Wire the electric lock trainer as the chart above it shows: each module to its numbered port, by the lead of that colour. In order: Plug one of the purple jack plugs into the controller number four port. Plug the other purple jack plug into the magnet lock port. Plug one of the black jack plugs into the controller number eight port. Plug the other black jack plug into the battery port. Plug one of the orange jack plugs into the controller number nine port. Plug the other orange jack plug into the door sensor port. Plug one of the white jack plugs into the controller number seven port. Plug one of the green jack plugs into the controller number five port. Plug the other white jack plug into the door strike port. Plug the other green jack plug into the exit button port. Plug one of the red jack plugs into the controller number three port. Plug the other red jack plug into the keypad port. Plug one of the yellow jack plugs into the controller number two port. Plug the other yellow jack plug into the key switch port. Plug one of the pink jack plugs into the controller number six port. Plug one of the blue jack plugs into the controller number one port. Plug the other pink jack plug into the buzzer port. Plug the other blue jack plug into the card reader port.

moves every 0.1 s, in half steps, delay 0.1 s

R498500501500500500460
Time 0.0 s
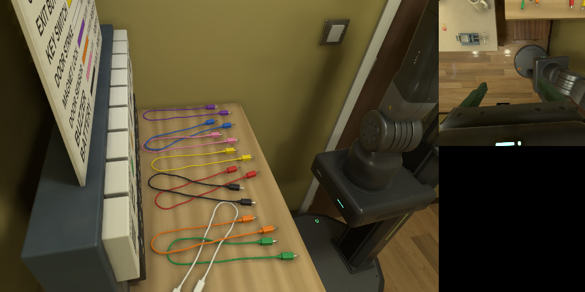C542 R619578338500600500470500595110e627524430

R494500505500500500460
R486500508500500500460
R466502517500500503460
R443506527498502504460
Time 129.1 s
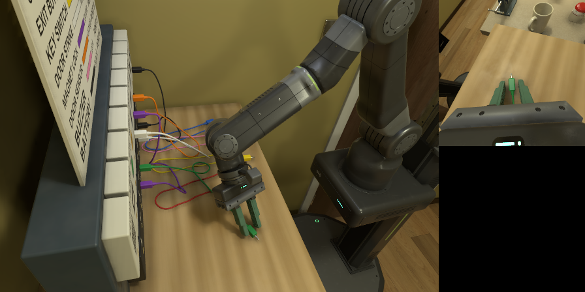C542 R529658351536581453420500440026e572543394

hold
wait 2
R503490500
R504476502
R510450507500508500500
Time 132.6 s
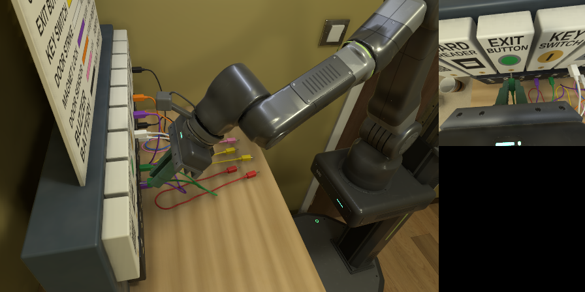C542 R476614348440579486477500597013e589535393

R493498500
R492500499
R492498499
R492498499
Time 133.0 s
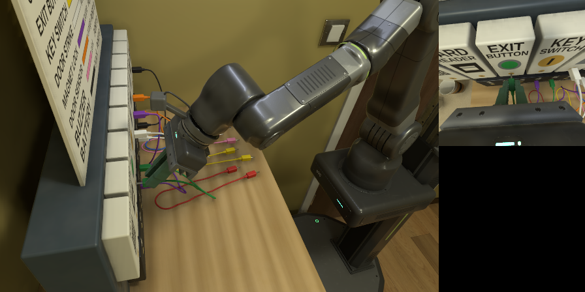C542 R473613348440579486477500597013e587536392

R489498498
R489498498
R489498498
R486498498
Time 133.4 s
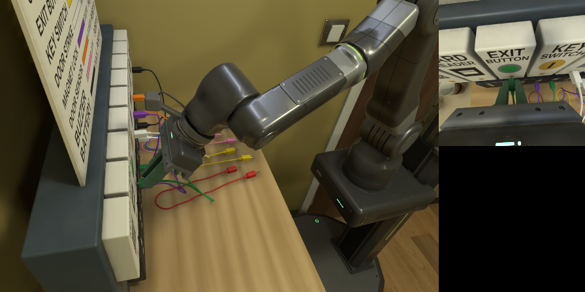C542 R472613347440579486477500597013e586536391

R483498497
hold
hold
R494500499
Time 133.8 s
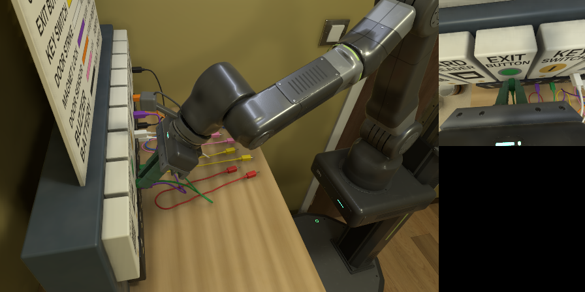C542 R471613347441579486477500597013e585537391

R498500501
hold
hold
R501498502500500500500
hold
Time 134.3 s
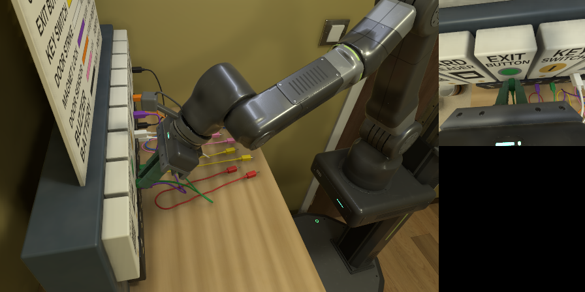C542 R471613347440579486477500597013e585537391

hold
hold
R501498502500500500515
hold
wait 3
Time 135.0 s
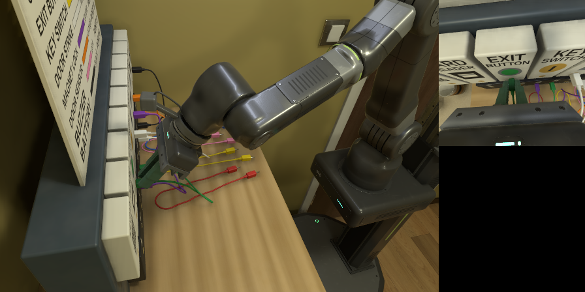C542 R471613347441579486477500597019e585537391

hold
hold
hold
R504496502498500501508
R508490504500498503500
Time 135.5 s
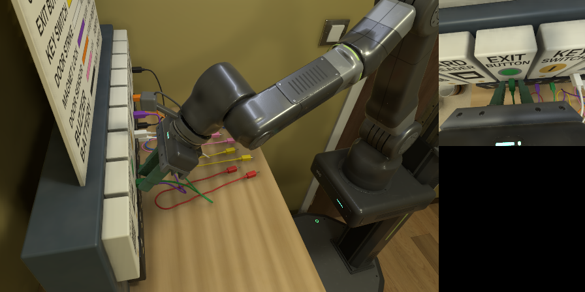C542 R471613347440579486477500597036e585537391

R521480509498492501500
R539474516498482501500
R553474529499468498500
R560484536499456498500
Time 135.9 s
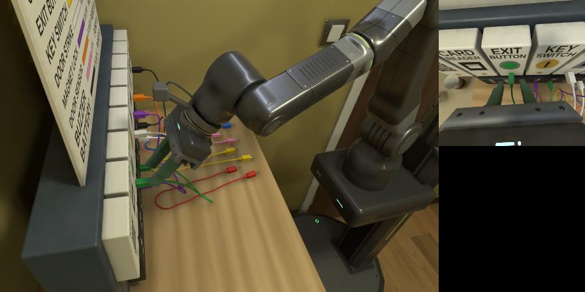C542 R478609350442579478464501593036e592532397

R560492536498450497500
R557500535499448496500
R556504536500444497500
R556506536500438497500
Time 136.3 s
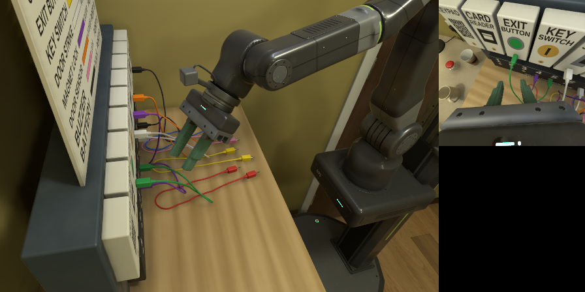C542 R490609358456579457432502573036e600528406

R558508539499432496500
R558510542499426496500
R555510542501422494500
R552510541502420496500
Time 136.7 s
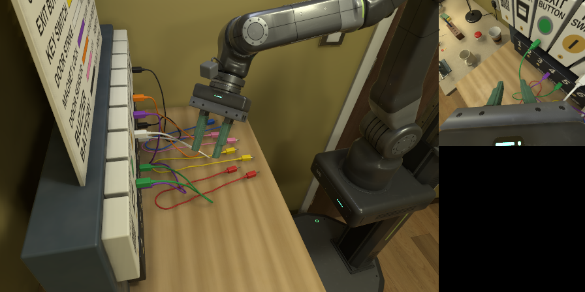C542 R501610365481580443407503535036e599528411

R548510542502420496500
R545512542504420495500
R542512541504418495500
R541512540505418496500
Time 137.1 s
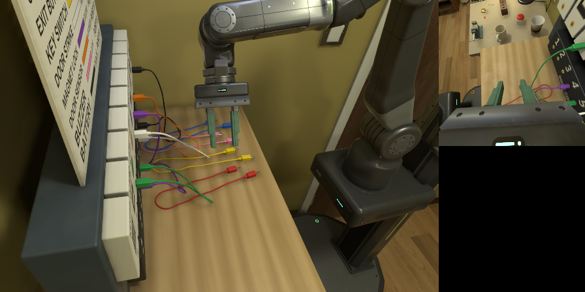C542 R511613374518581444403505477036e589531412

R539512541506420498500
R536512540506420498500
R532512541506418498500
R526514540506418498500
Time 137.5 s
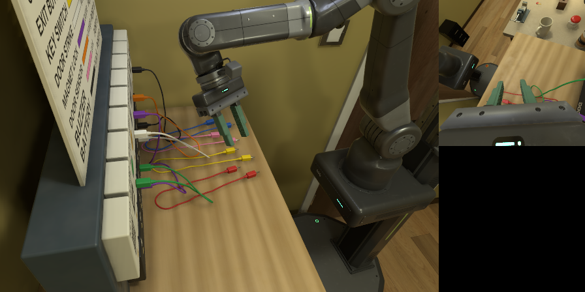C542 R519615383549582469438508422036e579536408

R522516538507420500500
R518522539506422501500
R517544537506426501500
R516572533506434501500
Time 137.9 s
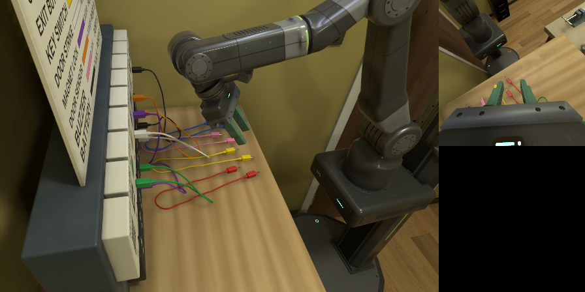C542 R523621391556583503490510401036e576539402

R515598521504458502500
R514610512501482502500
R509594506
R507566503
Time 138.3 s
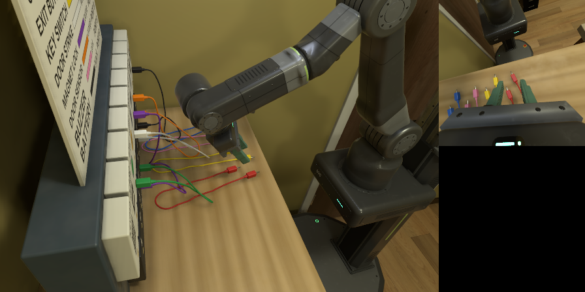C542 R525641395554582515510512401036e572542398

R506538501
R503520500
hold
R503502500
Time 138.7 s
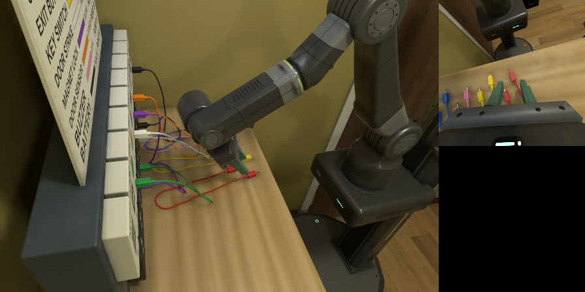C542 R526649394554583515510512401036e568545397

hold
hold
R506504501500496497492
R511512502500494497500
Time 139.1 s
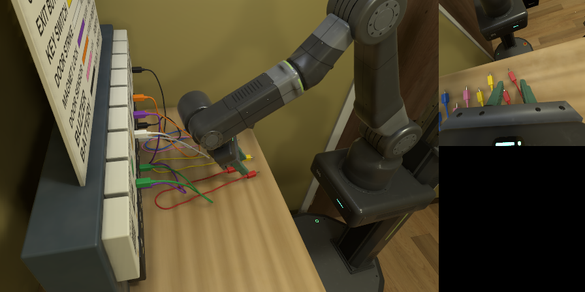C542 R526649395554582516511512401036e568545396

R520524503500490497500
R525530507501490494500
R525530507501492494500
R521526505
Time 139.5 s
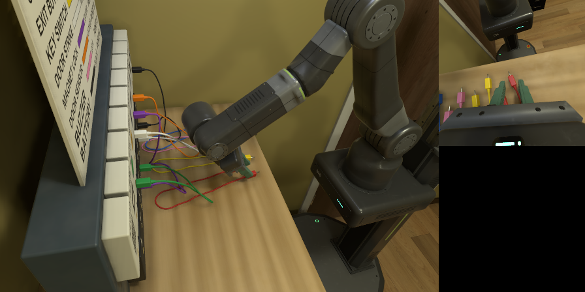C542 R530655396556580520518512402028e566547394

R515516504500498500500
R510508503
hold
hold
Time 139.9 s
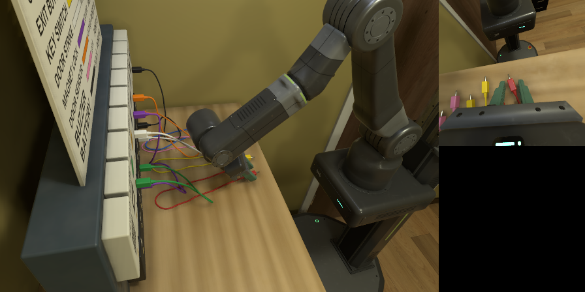C542 R532658396556580521519512402028e566547394

hold
R501498502500500500472
hold
hold
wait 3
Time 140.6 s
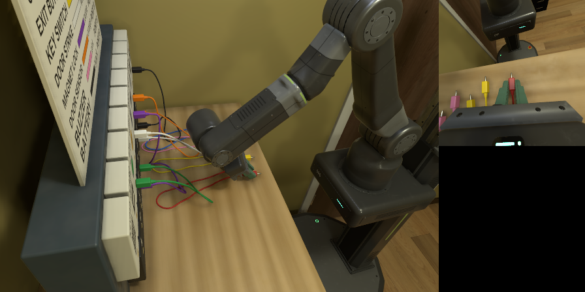C542 R532658396556580521519512402013e566547394

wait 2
R502492499
R502482499
R501460502
R498436501
